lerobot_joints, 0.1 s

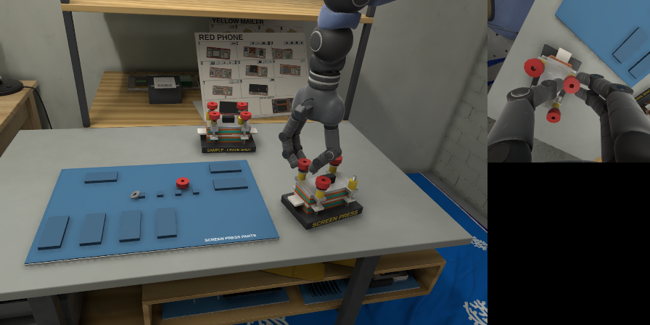R joints 116 47 -118 127 -72 8 156, 608 -245 122, 1 0 -100, 98 20 1, 19, tips 0 -19 176, 15 23 177, -15 22 177. Torso joints 633. Base. Camera 170 296 522, 66 -54 -52, -60 -80 7
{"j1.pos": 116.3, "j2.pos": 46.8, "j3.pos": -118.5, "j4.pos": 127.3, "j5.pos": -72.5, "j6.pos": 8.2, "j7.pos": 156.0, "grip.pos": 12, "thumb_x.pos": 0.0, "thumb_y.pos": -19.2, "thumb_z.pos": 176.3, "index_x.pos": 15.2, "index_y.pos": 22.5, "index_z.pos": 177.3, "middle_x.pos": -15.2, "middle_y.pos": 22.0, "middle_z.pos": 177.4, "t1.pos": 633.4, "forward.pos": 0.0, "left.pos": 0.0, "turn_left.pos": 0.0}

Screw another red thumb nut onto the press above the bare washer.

{"j1.pos": 116.4, "j2.pos": 47.0, "j3.pos": -118.4, "j4.pos": 127.3, "j5.pos": -72.5, "j6.pos": 8.5, "j7.pos": 154.9, "grip.pos": 12, "thumb_x.pos": 0.0, "thumb_y.pos": -20.2, "thumb_z.pos": 176.3, "index_x.pos": 15.2, "index_y.pos": 23.6, "index_z.pos": 177.3, "middle_x.pos": -15.2, "middle_y.pos": 23.0, "middle_z.pos": 177.4, "t1.pos": 633.3, "forward.pos": 0.0, "left.pos": 0.0, "turn_left.pos": 0.0}
